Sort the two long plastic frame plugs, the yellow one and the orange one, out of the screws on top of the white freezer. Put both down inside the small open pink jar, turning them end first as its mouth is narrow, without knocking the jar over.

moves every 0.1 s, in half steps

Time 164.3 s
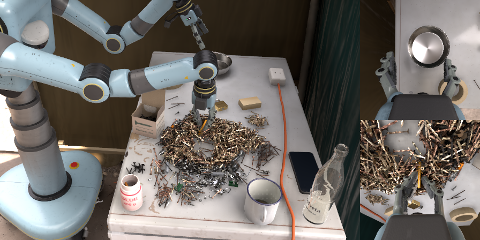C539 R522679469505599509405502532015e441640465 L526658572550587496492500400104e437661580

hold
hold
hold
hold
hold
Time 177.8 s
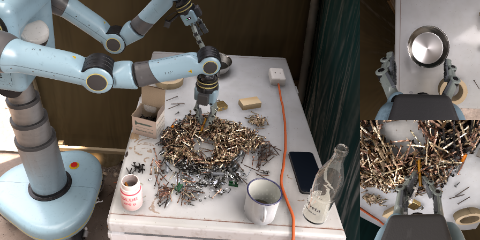C539 R524680473503600503406502534008e443634469 L526658572550587496492500400104e437661579

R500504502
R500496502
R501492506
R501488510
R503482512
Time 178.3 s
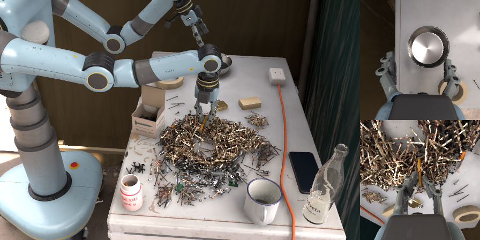C539 R524678474502600504406501534008e443633470 L526658572550587496492500400104e437661579

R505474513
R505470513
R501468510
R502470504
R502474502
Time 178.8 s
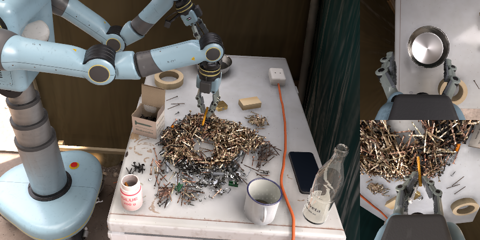C539 R525671476503600504406501534009e445628471 L526658572550587496492500400104e437661579

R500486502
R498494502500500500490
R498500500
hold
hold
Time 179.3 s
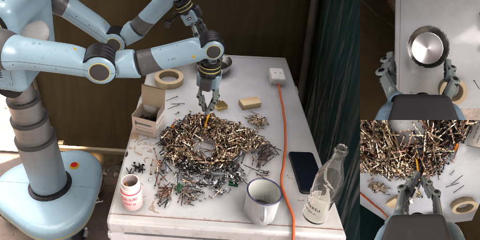C539 R525670476503600504406501534000e445626471 L526658572550587496492500400104e437661579

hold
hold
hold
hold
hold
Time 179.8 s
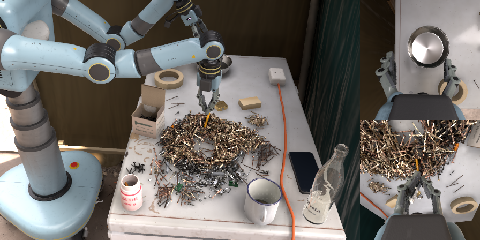C539 R525670476503600504406501534000e445626471 L526658572550587496492500400104e437661579

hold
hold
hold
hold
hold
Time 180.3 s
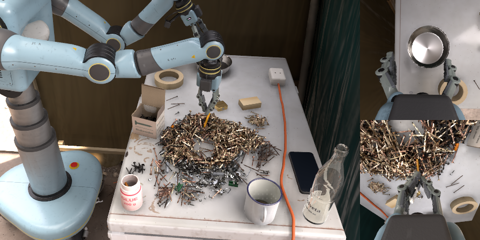C539 R525670476503600504406501534000e445626471 L526658572550587496492500400104e437661579

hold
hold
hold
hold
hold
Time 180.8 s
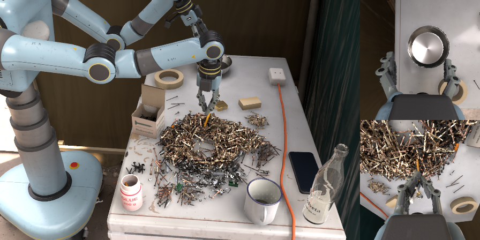C539 R525670476503600504406501534000e445626471 L526658572550587496492500400104e437661579

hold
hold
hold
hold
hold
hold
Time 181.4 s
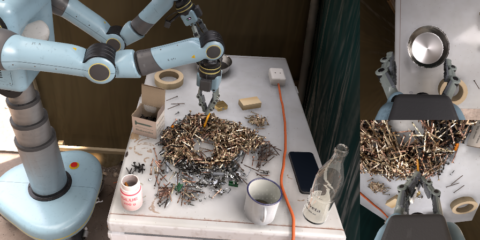C539 R525670476503600504406501534000e445626471 L526658572550587496492500400104e437661579

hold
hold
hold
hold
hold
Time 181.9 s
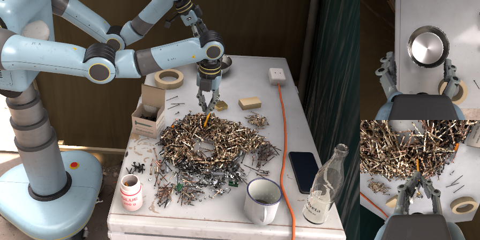C539 R525670476503600504406501534000e445626471 L526658572550587496492500400104e437661579

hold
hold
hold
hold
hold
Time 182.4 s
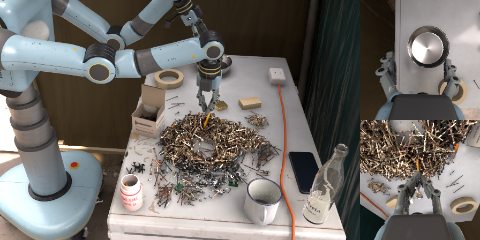C539 R525670476503600504406501534000e445626471 L526658572550587496492500400104e437661579

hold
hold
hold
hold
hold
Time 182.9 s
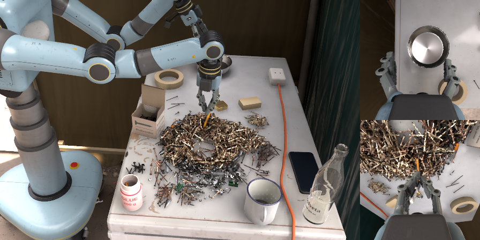C539 R525670476503600504406501534000e445626471 L526658572550587496492500400104e437661579

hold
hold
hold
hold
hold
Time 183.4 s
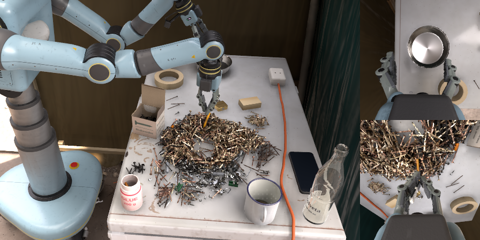C539 R525670476503600504406501534000e445626471 L526658572550587496492500400104e437661579

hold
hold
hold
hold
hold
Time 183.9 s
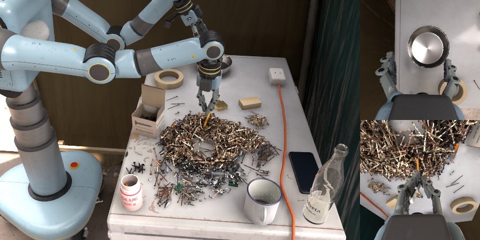C539 R525670476503600504406501534000e445626471 L526658572550587496492500400104e437661579

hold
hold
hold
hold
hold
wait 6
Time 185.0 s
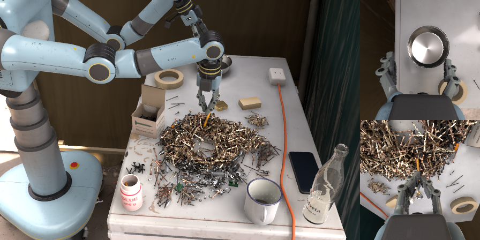C539 R525670476503600504406501534000e445626471 L526658572550587496492500400104e437661579

R503500508499500492522
R506504515496498485500
R508514521494498481500
R510520521496498481500
R506522515497498488500
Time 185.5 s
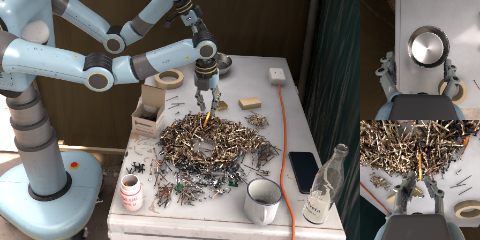C539 R527672480515599501407514533022e441637475 L526658572550587496492500400104e437661579

R503516508497498492500
hold
hold
hold
hold
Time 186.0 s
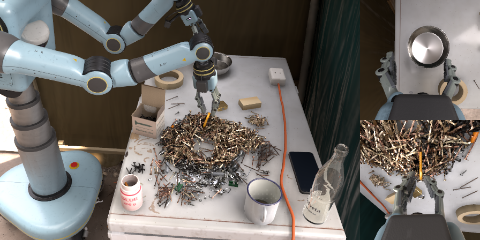C539 R527674481518598499407517532022e440640476 L526658572550587496492500400104e437661579

hold
hold
hold
hold
hold
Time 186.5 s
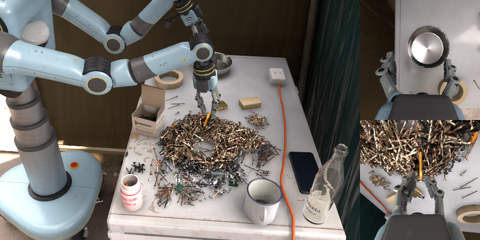C539 R527674481518598499407517532022e440640476 L526658572550587496492500400104e437661579

hold
R500500500
hold
hold
hold
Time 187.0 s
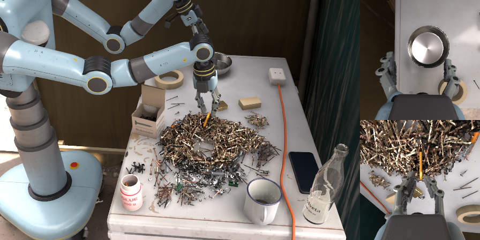C539 R527675481518598499407517532022e440640476 L526658572550587496492500400104e437661579

hold
hold
hold
hold
hold
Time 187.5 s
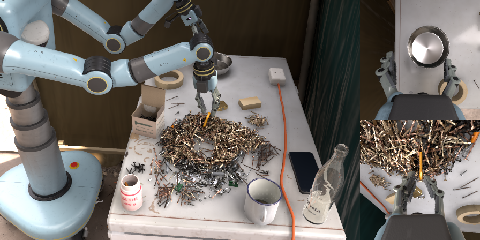C539 R527675481518598499407517532022e440640476 L526658572550587496492500400104e437661579

hold
hold
hold
hold
hold
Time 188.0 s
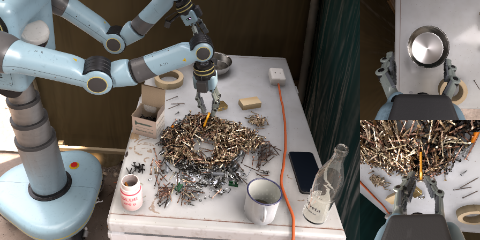C539 R527675481518598499407517532022e440640476 L526658572550587496492500400104e437661579

hold
hold
hold
hold
hold
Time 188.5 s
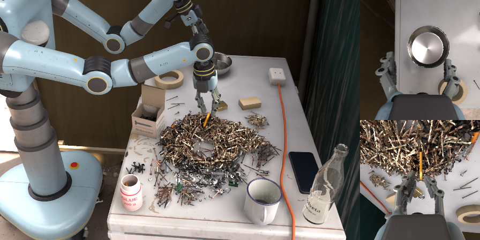C539 R527675481518598499407517532022e440640476 L526658572550587496492500400104e437661579

hold
hold
hold
hold
hold
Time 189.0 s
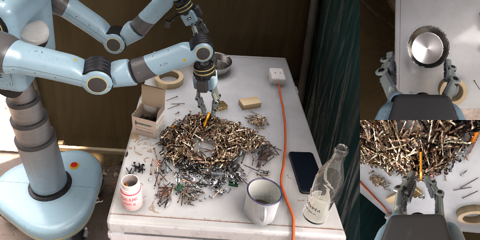C539 R527675481518598499407517532022e440640476 L526658572550587496492500400104e437661579

hold
hold
hold
hold
hold
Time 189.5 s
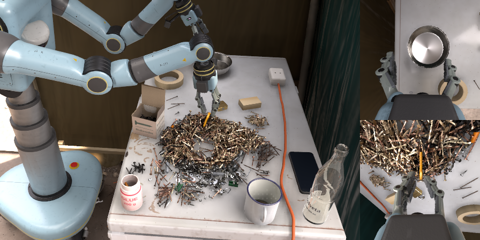C539 R527675481518598499407517532022e440640476 L526658572550587496492500400104e437661579

hold
hold
hold
hold
hold
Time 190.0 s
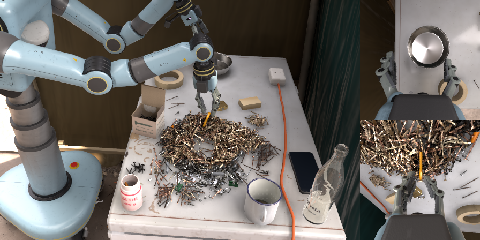C539 R527675481518598499407517532022e440640476 L526658572550587496492500400104e437661579

hold
hold
hold
hold
hold
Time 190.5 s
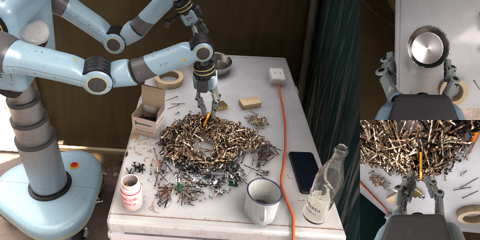C539 R527675481518598499407517532022e440640476 L526658572550587496492500400104e437661579

hold
hold
R498502500500500502500
R498508500498502504500
R500514500498502504500
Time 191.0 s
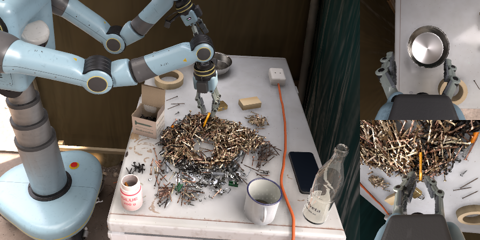C539 R527675481517599499407516532022e440639476 L526658572550587496492500400104e437661579

R500520502498502504500
R500522500
R500520500500500502500
R500514500500500502500
R500514500
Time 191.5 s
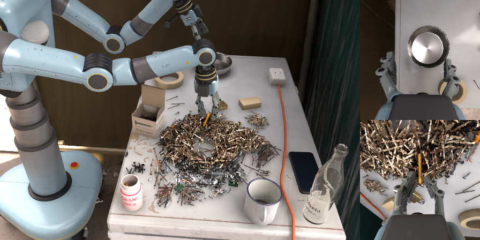C539 R527679481514599497407514533021e441637476 L526658572550587496492500400104e437661579

R500512500
hold
hold
hold
hold
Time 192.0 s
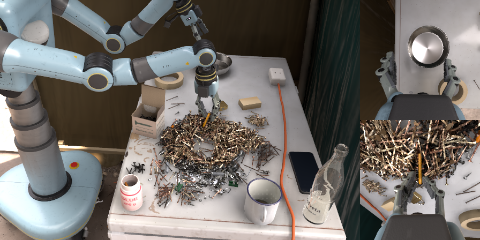C539 R528680481514599497407514533020e441637476 L526658572550587496492500400104e437661579

hold
hold
hold
hold
hold
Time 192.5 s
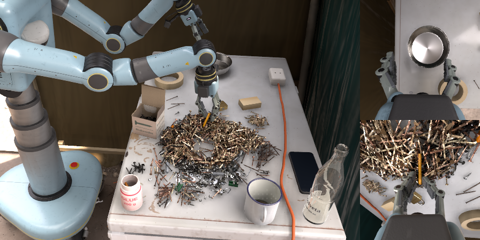C539 R528680481514599497407514533020e441637476 L526658572550587496492500400104e437661579

hold
hold
hold
hold
hold
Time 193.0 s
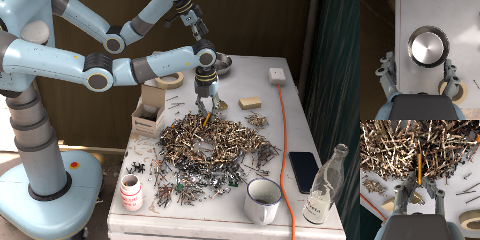C539 R528680481514599497407515533019e441637476 L526658572550587496492500400104e437661579

hold
hold
hold
hold
hold
hold
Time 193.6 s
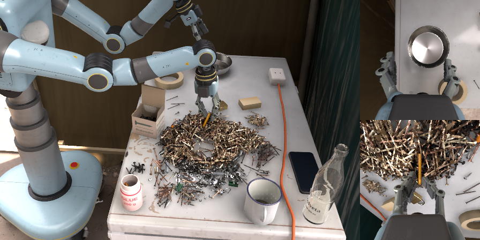C539 R528680481514599497407515533019e441637476 L526658572550587496492500400104e437661579

hold
hold
hold
hold
hold
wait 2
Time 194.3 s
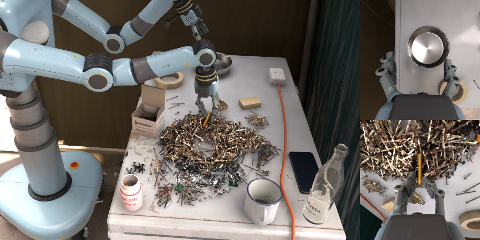C539 R528680481514599497407515533019e441637476 L526658572550587496492500400104e437661579

hold
hold
hold
hold
hold
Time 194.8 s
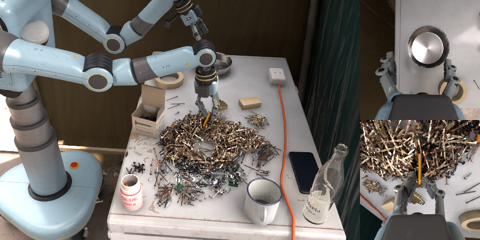C539 R528680481514599497407515533019e441637476 L526658572550587496492500400104e437661579

hold
hold
hold
hold
hold
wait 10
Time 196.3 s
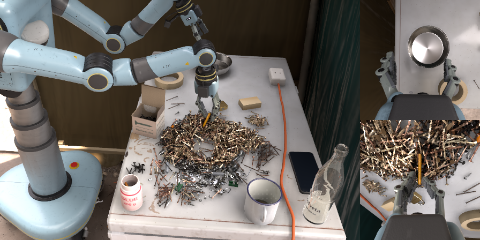C539 R528680481514599497407515533019e441637476 L526658572550587496492500400104e437661579

hold
hold
hold
R498508500500500502477
hold
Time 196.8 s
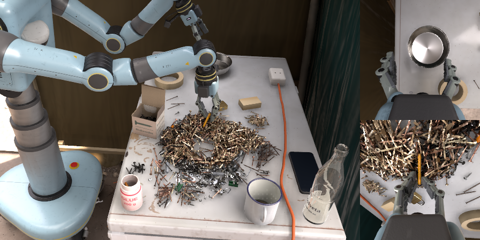C539 R528680481514599497407514533013e441637476 L526658572550587496492500400104e437661579

hold
hold
hold
hold
hold
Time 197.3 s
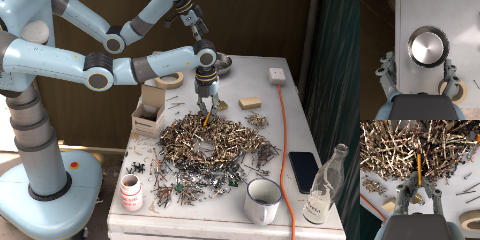C539 R528680481514599497407514533005e441637476 L526658572550587496492500400104e437661579

hold
hold
hold
hold
R496508500
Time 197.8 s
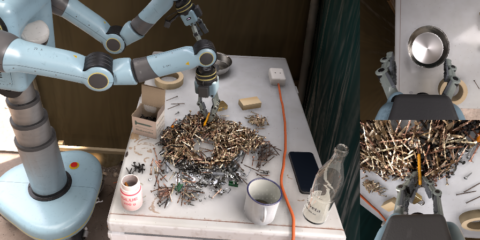C539 R528680481514599497407514533005e441637476 L526658572550587496492500400104e437661579

hold
hold
hold
hold
R496500500 L500492500
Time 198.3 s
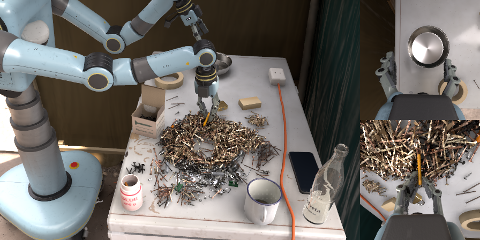C539 R528680481514599497407514533005e441637476 L526658572550587496492500400104e437661579

R496484500500500500500e498480500 L500476500e500478500
R498466500e496454500 L498460500e496458500
R500446500e498436498 L498444500500500498500e496446500
R498444500e498440498 L498446500e498448500
R498452500e498444500 L500454500e498452500
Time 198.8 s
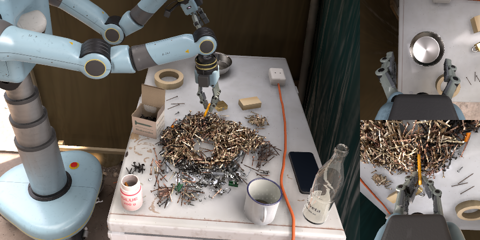C539 R527669481514599497407515533005e441626476 L526646572550586496492500400104e437651579

R498458500e498444500 L498458500e496454502
R498458500e498442498 L498458500e496454502
R500460500e498442498 L500460500e496454502
R498464500e498442498 L500466500e494456501
R498474500e498444498 L498476500e492462501
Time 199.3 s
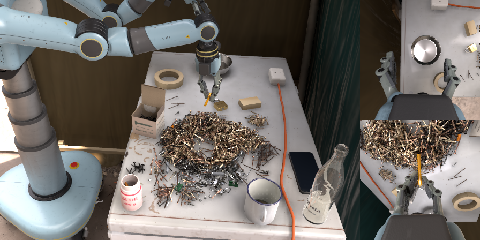C539 R527659481514599497407514533005e440610476 L526636572550586496492500400104e436639580

Re500468498 L498490500500500502500
R500500500
hold
hold
hold
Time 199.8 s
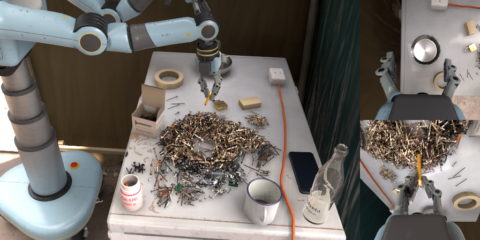C539 R527659481514599497407514533005e440606476 L526636572549587496492500400104e435636580

hold
hold
hold
hold
hold
hold
